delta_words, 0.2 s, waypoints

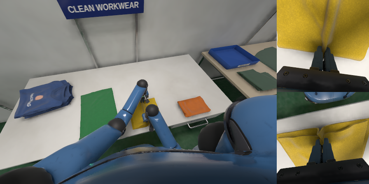R 73 744 252, -2 100 9, -97 0 -23, 8. L 32 744 426, 2 100 1, -97 2 -23, 9. Base. Head -12 55. Camera 1596, 0 82 57, 100 0 0

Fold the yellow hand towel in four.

R left 1 up 18 away 3 tipaway 3 ccw 1 tipright 1 close 3 L left 6 up 18 away 3 ccw 2 tipright 2 close 4 B500500500
